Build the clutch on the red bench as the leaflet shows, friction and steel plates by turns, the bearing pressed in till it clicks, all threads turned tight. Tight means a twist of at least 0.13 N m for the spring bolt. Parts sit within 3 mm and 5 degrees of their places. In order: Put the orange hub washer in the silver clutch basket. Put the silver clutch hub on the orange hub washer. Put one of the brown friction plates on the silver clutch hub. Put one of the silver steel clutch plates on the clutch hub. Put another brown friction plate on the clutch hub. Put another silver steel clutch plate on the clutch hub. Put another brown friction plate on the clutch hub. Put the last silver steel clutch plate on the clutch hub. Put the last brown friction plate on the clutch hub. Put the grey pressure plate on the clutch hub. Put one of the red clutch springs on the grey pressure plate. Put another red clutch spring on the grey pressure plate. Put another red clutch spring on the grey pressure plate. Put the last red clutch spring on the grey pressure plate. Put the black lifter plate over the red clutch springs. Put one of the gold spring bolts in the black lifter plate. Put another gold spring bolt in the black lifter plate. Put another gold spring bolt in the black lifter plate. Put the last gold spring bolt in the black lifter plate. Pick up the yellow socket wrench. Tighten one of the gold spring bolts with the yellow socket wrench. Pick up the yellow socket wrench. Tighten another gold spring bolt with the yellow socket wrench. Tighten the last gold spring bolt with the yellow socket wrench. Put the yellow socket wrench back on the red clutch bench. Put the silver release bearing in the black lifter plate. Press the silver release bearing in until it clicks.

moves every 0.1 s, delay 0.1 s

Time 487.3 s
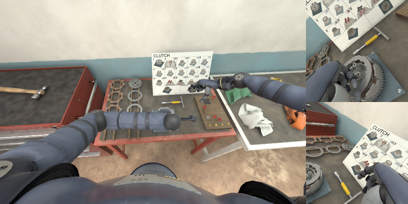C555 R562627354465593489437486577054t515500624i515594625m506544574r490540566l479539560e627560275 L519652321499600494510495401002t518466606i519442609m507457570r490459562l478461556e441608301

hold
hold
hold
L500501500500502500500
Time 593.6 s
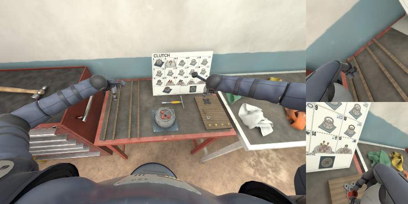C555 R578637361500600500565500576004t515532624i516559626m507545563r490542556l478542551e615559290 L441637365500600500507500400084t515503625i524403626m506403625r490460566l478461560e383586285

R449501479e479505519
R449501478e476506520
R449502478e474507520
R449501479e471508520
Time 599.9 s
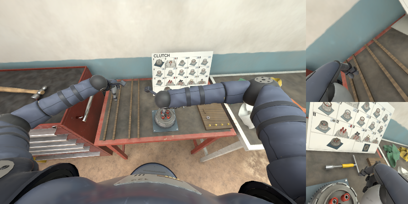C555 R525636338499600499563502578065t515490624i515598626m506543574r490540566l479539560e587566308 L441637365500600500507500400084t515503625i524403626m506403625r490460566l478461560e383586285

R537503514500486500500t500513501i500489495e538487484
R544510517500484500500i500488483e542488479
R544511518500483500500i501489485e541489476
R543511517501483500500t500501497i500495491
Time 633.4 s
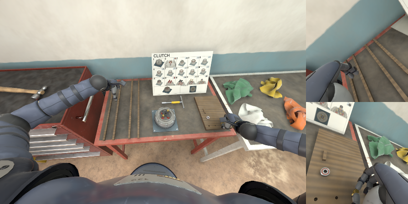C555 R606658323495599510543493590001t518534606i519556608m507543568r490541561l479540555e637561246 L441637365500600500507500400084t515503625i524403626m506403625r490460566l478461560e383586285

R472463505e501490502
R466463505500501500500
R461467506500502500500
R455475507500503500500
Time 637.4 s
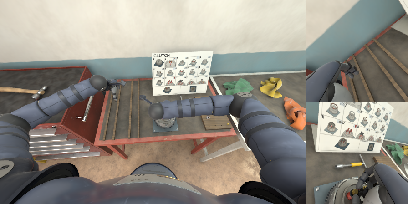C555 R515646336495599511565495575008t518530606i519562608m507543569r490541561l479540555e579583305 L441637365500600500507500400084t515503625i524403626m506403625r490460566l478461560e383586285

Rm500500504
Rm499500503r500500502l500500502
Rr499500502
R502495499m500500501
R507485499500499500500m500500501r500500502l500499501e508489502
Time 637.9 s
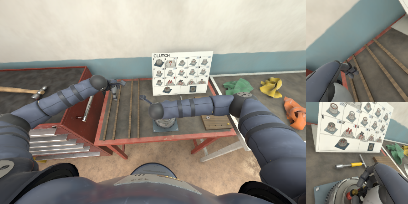C555 R515646336495599511565495575010t518529607i518565608m506543573r490541564l478540558e580583305 L441637365500600500507500400084t515503625i524403626m506403625r490460566l478461560e383586285

R520482497500498500500e521485498
R537491495500497500500r500499501e538486490
R549500494500496500500r500499501l501500501e548487482
R554503493500495499500
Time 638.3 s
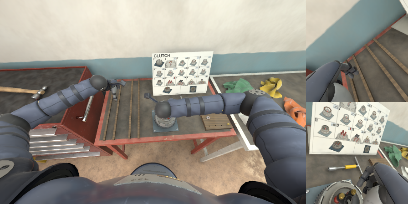C555 R527641335495599511563495578010t518529607i518565608m506543574r490540566l478539559e595576302 L441637365500600500507500400084t515503625i524403626m506403625r490460566l478461560e383586285

R554504493500495499500
R553505493500495499500e548486467
R553504493500496500500e545484463
R553504493500496500500e542483460
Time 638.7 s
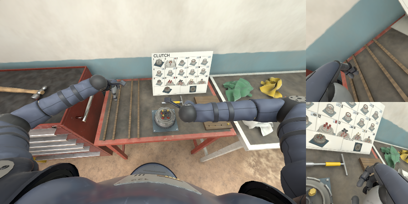C555 R549643332495599511557494582010t518529607i518565608m506543574r490540566l479539559e615571288 L441637365500600500507500400084t515503625i524403626m506403625r490460566l478461560e383586285

R553505493500495499500e538485457
R553504493500495499500e535484454
R553504493500496500500e530485452
R554504493501496500500e525484452
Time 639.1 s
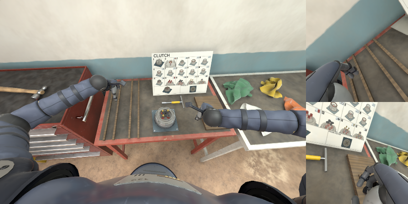C555 R572645329495599510551494586010t518529607i518565608m506543574r490540566l479539559e630564268 L441637365500600500507500400084t515503625i524403626m506403625r490460566l478461560e383586285

R554505493501495499500
R553506493500496499500
R551509494500497500500
R547512494500497500500
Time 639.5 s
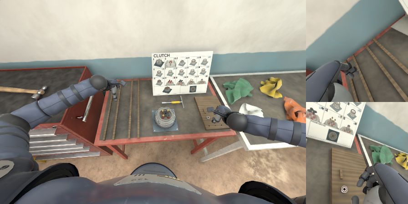C555 R595647326495599510546493589010t518529607i518565608m506543574r490540566l479539559e637559250 L441637365500600500507500400084t515503625i524403626m506403625r490460566l478461560e383586285

R543515494
R540517495
R535516496
R528514497
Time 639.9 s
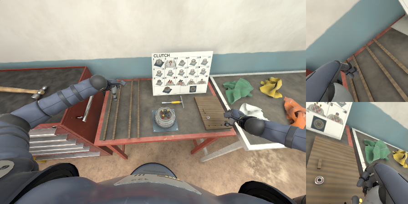C555 R613654324495599510544493590010t518529607i518565608m506543574r490540566l479539559e638558242 L441637365500600500507500400084t515503625i524403626m506403625r490460566l478461560e383586285

R517510498
R507504499
hold
hold
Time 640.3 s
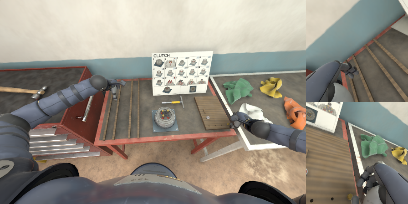C555 R619657323495599510544493590010t518529607i518565608m506543574r490540566l479539559e638558242 L441637365500600500507500400084t515503625i524403626m506403625r490460566l478461560e383586285

hold
R500507500500499500500
R500514500
R499515499
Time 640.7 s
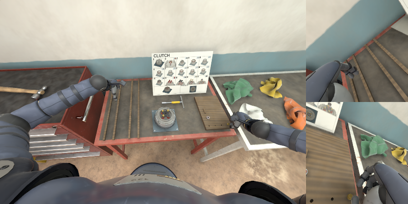C555 R620659323495599510543493590010t518529607i518565608m506543574r490540566l479539559e638560243 L441637365500600500507500400084t515503625i524403626m506403625r490460566l478461560e383586285

R499512500
R499510500e498503510
R500508500
R501504500
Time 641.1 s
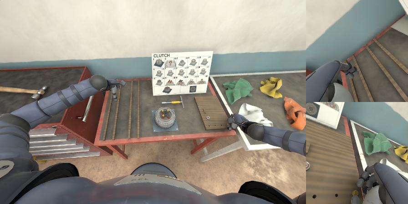C555 R619664323495599510543493590010t518529607i518565608m506543574r490540566l479539559e637561246 L441637365500600500507500400084t515503625i524403626m506403625r490460566l478461560e383586285

hold
hold
hold
Rt500505500i501495500
hold
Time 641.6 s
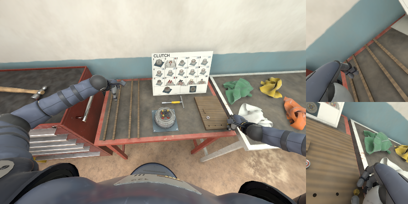C555 R619665323495599510543493590008t518530607i518564608m506543574r490540566l479539559e637561247 L441637365500600500507500400084t515503625i524403626m506403625r490460566l478461560e383586285

Ri500495500
Ri500495500
Rt500501500i500495500
Rt500497500i501494500
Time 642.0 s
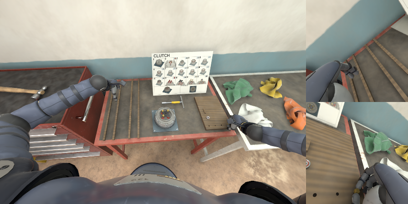C555 R619665323495599510543493590002t518534607i518558609m506543574r490540566l479539559e637561247 L441637365500600500507500400084t515503625i524403626m506403625r490460566l478461560e383586285

Rt500500499i500498499
Rt500504497i500498497m500500498r500500498l500500499
Rt500504498i500498497m500500497r500500497l500500497
Rt501504499i501496499m500500497r500500497
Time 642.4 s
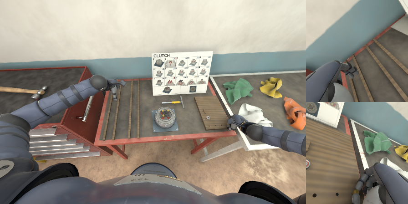C555 R619665323495599510543493590001t518534606i519557607m506543572r490540564l479540557e637561246 L441637365500600500507500400084t515503625i524403626m506403625r490460566l478461560e383586285

Ri501495499m500500497r500500497l500500498
Rt500503499m500500497l500501498
Rr500501498
R499498500
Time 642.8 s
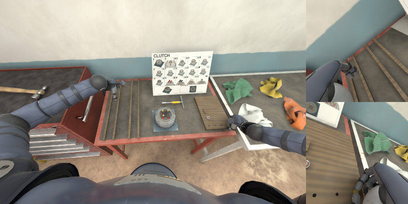C555 R619665323495599510543493590000t518534606i519556608m506543569r490540562l478540555e637561246 L441637365500600500507500400084t515503625i524403626m506403625r490460566l478461560e383586285

R499492500
R496485500
R490479500
R482472501
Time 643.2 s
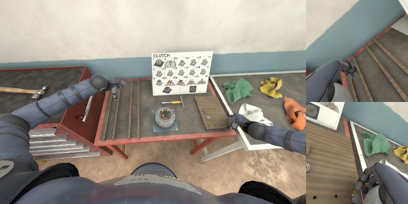C555 R616658323495599510543493590000t517534606i519556608m506543568r490541561l478541555e638559244 L441637365500600500507500400084t515503625i524403626m506403625r490460566l478461560e383586285

R475465502
R469463502
R463464502500501500500
R457470503500502500500
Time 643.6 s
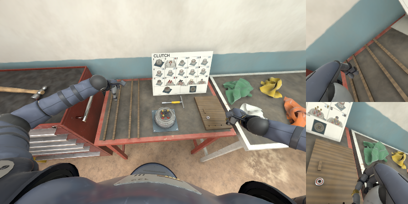C555 R605644324495599511544493590000t517534606i519556608m506543568r490541561l478541555e638557241 L441637365500600500507500400084t515503625i524403626m506403625r490460566l478461560e383586285

R452480503500503500500
R449489503500505500500e492505542
R448496504499506501500
R447499504499505501500
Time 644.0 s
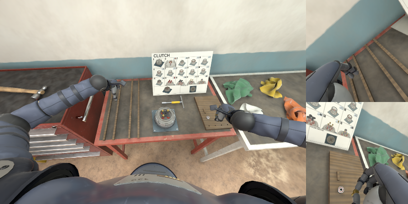C555 R583638325495599511550493587000t517534606i519556608m506543568r490541561l478541555e635559257 L441637365500600500507500400084t515503625i524403626m506403625r490460566l478461560e383586285

R446501503499505501500
R446501502500506500500e469517556
R447501503500506500500e463516555
R447501503500505500500e460518549
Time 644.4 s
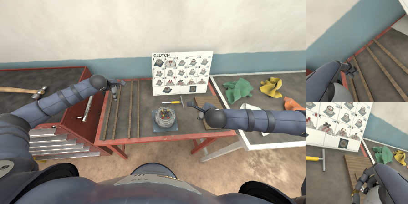C555 R561638326496599511557494582000t517534606i519556608m506543568r490541561l478541555e622566281 L441637365500600500507500400084t515503625i524403626m506403625r490460566l478461560e383586285

R446501503500505501500e455520544
R448501503500506501500e453519539
R451501503500505500500e453517533
R457503502500504500500e458517524
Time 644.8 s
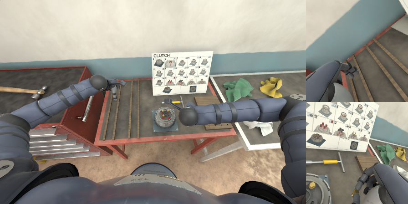C555 R538639328496599511563494577000t517534606i519556608m506543568r490541561l478541555e602574297 L441637365500600500507500400084t515503625i524403626m506403625r490460566l478461560e383586285

R465505501e466514516
R474507501500501501500e475511510
R479508501e479509507
R486507501e485506505
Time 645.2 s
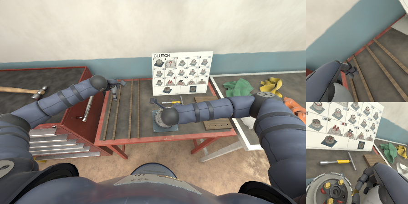C555 R526642328495599511565495576000t517534606i519556608m506543568r490541561l478541555e590579303 L441637365500600500507500400084t515503625i524403626m506403625r490460566l478461560e383586285

R493503501
R499501500
hold
hold
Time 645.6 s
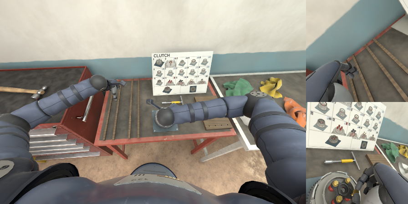C555 R524643328495599511565495576000t517534606i519556608m506543568r490541561l478541555e588580303 L441637365500600500507500400084t515503625i524403626m506403625r490460566l478461560e383586285

hold
R500502501
R500504502499500500500
R500505501
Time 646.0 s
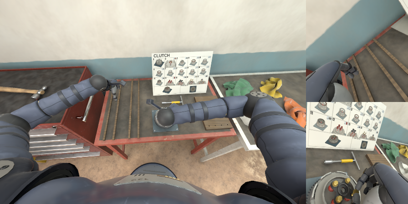C555 R524643329495599511565495576000t517534606i519556608m506543568r490541561l478541555e588580303 L441637365500600500507500400084t515503625i524403626m506403625r490460566l478461560e383586285

R500505500
R500506499
R500506500
hold
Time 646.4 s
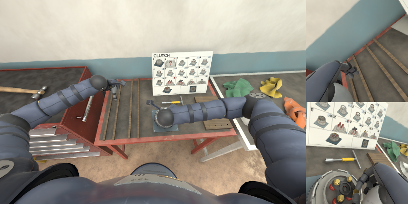C555 R524646329495599510565495576000t517534606i519556608m506543568r490541561l478541555e588581303 L441637365500600500507500400084t515503625i524403626m506403625r490460566l478461560e383586285

hold
hold
Rt500501500i500498499 Lt500492500i500508500m500508500
Rt501500500i500499500 Lt500489500i500511500m500512500
Rt500498500i500502500 Lt500489500i500511500m500512500
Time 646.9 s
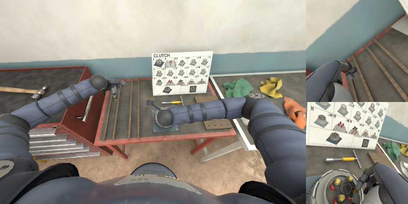C555 R524646329495599510565495576000t517534606i519556609m506543568r490541561l478541555e588582303 L441637365500600500507500400070t515496625i524411626m506410625r490460566l478461560e383586285

Rt500497500i500503500 Lt500490500i500511500m500512500
Rt500495501i500504500 Lt500490500i500511500m500512500
Rt500493500i499510499m500500502r500500501l500500501 Lt500490500i500512500m500512500
Rt499492500i498511499m500500504r500500502l500499502 Lt500491500i500505500m500505500
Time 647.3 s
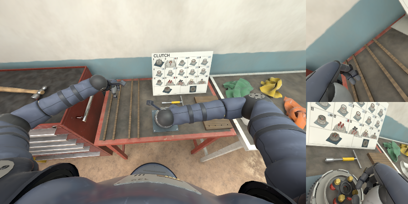C555 R524646329495599510565495576009t518529607i519561608m506543569r490541561l478541555e588581303 L441637365500600500507500400043t515484625i524425626m506426626r490460566l478461560e383586285

Rt499496499m500500504l501498503 Lt500501500i500502500
Rm500500503r500500502l501499503 Lt501494499i500505499m500505499r500500499l501500499
Rm500500502r500500502l500500502 Lt500497500i500503500m500502500r500501500l501500500
Rr500500502 Lt501491499i500504499m500504499r500500499l500500499
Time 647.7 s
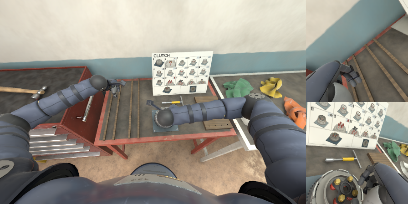C555 R524646329495599510565495576017t517524606i517570608m506543573r490541564l479539559e588581303 L441637365500600500507500400032t515477624i524430625m506430625r490460566l479461559e383586285

Rr500500502l500500501 Lt501482496i499509498m500508497r500500497l500500498
Lt500501500i500499500m500499500r500500501l500500501
Lt499506501
R502494500 Lr500500502
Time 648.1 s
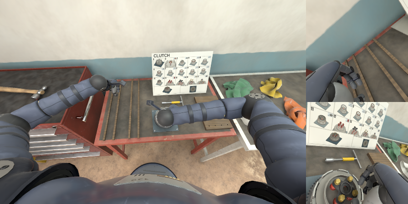C555 R524646329495599510565495576017t517525606i517570608m506543574r490541566l479539560e588581303 L441637365500600500507500400027t515473624i524431625m506431625r490460566l479461559e383586285

R505483500500498501500
R514479500501494502500 L507500500
R526484501501488502500e539477487 L519501500
R535489502502484503500e550474477 L534502500500499501500
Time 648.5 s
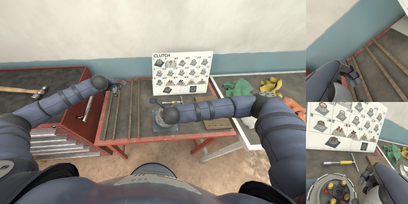C555 R530639329492599511558496582017t517525606i517570608m506543574r490541566l479539560e598575300 L445638365501600500507500400032t515477624i524430625m506430625r490460566l479461560e386587286

R539491502502483504500e554475467 L546504501
R539492502501483504500e552477460 L553505502
R538493502501482504500e547477455 L554504502
R537493502502482504500e543477451 L554504501
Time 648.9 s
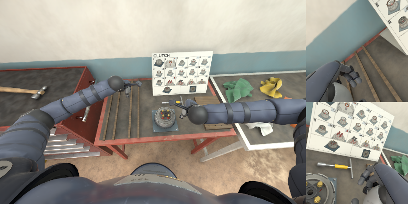C555 R546636330484598510535496594017t517525606i517570608m506543574r490541566l479539560e619565284 L465639366500600500508500400032t515477624i524430625m506430625r490460566l479461560e399594296

R537492502502483504500 L553505501500499500500
R537492501502483504500 L554505501e544509519
R538493502502482504500 L555504501e545506517
R538493502502482504500 L555504501e547505514
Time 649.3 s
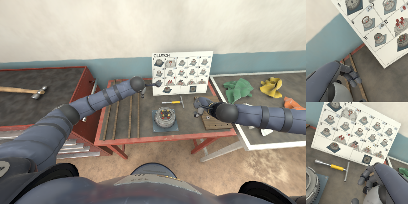C555 R561633331477597507510495599017t517525606i517570608m506543574r490541566l479539560e633557262 L489641366499600500509500400032t515477624i524429625m506430625r490460566l479461560e419598304

R537493502501483504500 L554504502e549504511
R532493502501485503500 L548505501501499499500e544502508
R526494503502487503500 L539504501
R521495502502489502500 L531504501
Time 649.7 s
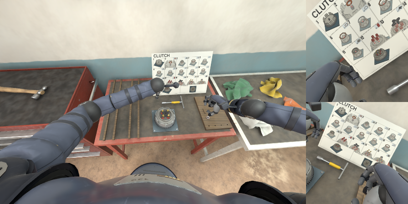C555 R575630332471596504488493599017t517525606i517570608m506543574r490541566l479539560e637552249 L509644367500600500510500400032t515477624i524429625m506430625r490460566l479461560e437600308

R520496502501490502500 L529504501500500500500
R520496501501491502500e501498491 L528506501
R520496502501491501500e503503491 L527507501
R519497501501491501500 L526509500
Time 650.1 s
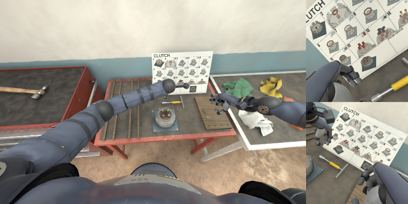C555 R584628333468595501475490596017t517525606i517570608m506543574r490541566l479539560e638550245 L521646368500600500510500400032t515477624i524429625m506430625r490460566l479461560e450599308

R519496501501490502500 L527510500e527496499
R525495501501487503500 L533516500e533488502
R529494502501485503500 L538521501e540481502
R525494502502487503500 L533520501e538483500
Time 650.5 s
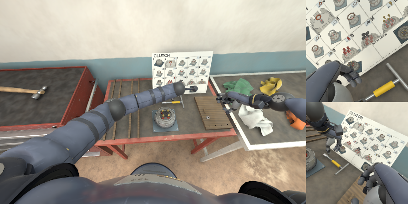C555 R595626333465594497459488590017t517525606i517570608m506543574r490541566l479539560e639552244 L535653368500600500509500400032t515477624i524429625m506430625r490460566l479461560e465595309

R518496502501491502500 L523515501e528488498
R509497501501495501500 L510507501
L502501500
hold
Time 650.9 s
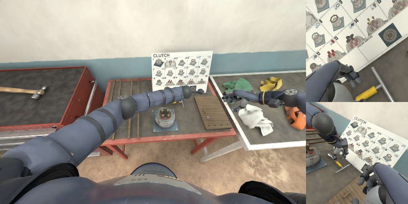C555 R599625334463593495452485586017t517525606i517570608m506543574r490541566l479539560e638552245 L541657368500600500510500400032t515477624i524429625m506430625r490460566l479461560e472591308

hold
L501508500
L502516500500501500500
L502517499500502500500
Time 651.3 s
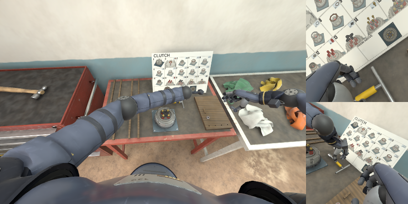C555 R599625334464593495452485586017t517525606i517570608m506543574r490541566l479539560e638552245 L542660368500600500509500400032t515477624i524429625m506430625r490460566l479461560e473592307

L501514500
L500511500
L500509500
L500506500
